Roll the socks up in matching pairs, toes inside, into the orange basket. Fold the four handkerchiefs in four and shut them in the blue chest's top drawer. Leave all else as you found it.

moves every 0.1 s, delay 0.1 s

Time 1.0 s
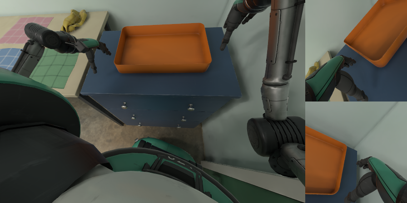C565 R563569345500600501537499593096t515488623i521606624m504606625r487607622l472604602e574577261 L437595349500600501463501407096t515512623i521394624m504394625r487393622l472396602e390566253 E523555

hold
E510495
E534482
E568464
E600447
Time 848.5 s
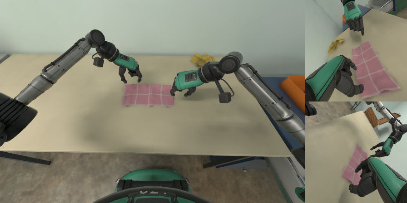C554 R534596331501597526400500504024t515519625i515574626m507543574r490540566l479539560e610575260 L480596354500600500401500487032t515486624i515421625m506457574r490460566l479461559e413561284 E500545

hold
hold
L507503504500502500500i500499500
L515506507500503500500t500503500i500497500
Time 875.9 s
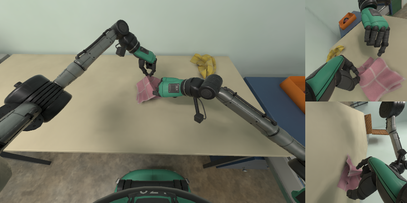C554 R518598336491577563400493494047t515504624i515589625m507543574r490540566l479539560e609578257 L499594362501600500400501501000t514460622i517445623m507455563r490457556l478458551e435557295 E500545

R522501508490503496500
R522501508491502496500
R520501508491502497500t500498500i500503500
R511504507491502497500t500495500i500505500
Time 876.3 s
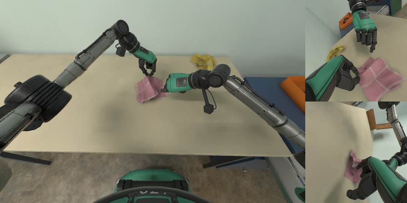C554 R528599339498586551400498499047t515504624i515589625m507543574r490540566l479539560e611574259 L499594362501600500400501501000t514460622i517445623m507455563r490457556l478458551e435557295 E500545

R501506506491502497500t500496500
R495508506492502497500
R494508507492501497500
R495508507492501497500
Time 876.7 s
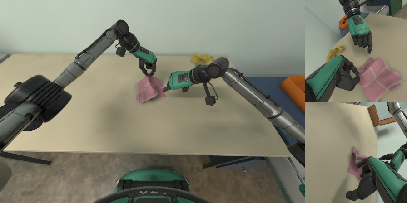C554 R530602341503592540400503501054t515500624i515594625m507543574r490540566l479539560e608573264 L499594362501600500400501501000t514460622i517445623m507455563r490457556l478458551e435557295 E500545

R495507506492501497500
R495508506492501497500
R495508506492501497500
R496508503
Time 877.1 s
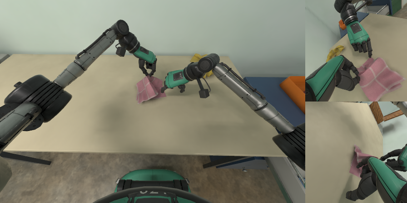C554 R528606344507596529400507502054t515500624i515594625m507543574r490540566l479539560e602574271 L499594362501600500400501501000t514460622i517445623m507455563r490457556l478458551e435557295 E500545

R497507501
R498507499
R498507499
R498508500
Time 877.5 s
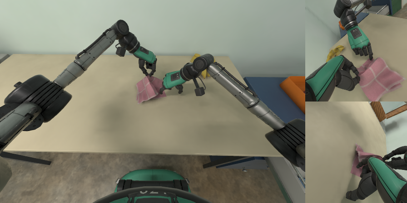C554 R527609345509597525400509502054t515500624i515594625m507543574r490540566l479539560e599574273 L499594362501600500400501501000t514460622i517445623m507455563r490457556l478458551e435557295 E500545

R498507500
R499505500
hold
hold
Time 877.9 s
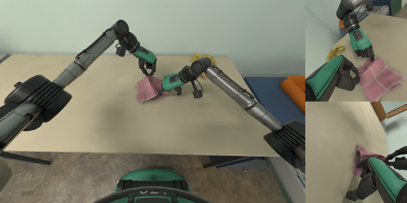C554 R526612345509596525400509502054t515500624i515594625m507543574r490540566l479539560e599575272 L499594362501600500400501501000t514460622i517445623m507455563r490457556l478458551e435557295 E500545

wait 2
R499500499
R499501499
R499502500
R499502500
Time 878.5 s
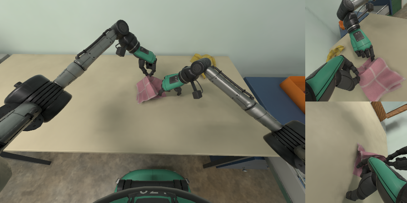C554 R526612345509596525400509502054t515500624i515594625m507543574r490540566l479539560e598576272 L499594362501600500400501501000t514460622i517445623m507455563r490457556l478458551e435557295 E500545

R499502500
R499502500
Ri500501500
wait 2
R501502499
